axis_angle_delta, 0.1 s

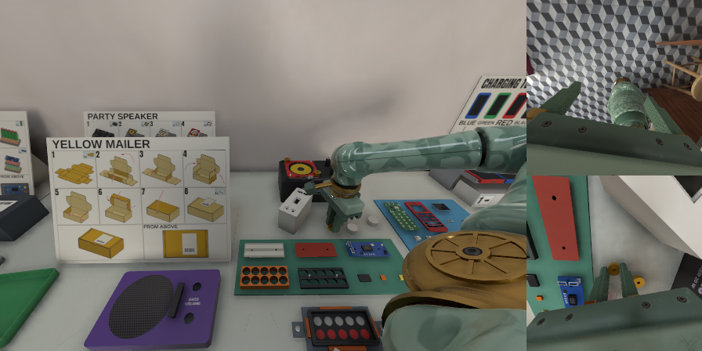R 323 -466 841, 0 0 -100, 88 -47 0, 19. L 239 479 958, 1 0 -100, 57 -82 1, 110. Base. Head -44 34. Camera 188 -61 1262, 60 -58 -56, -69 -72 0

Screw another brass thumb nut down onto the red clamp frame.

right position: 0.0 0.1 0.6; gripper: 0.0
left position: 0.0 0.0 0.0
base: 0.0 0.0 0.0
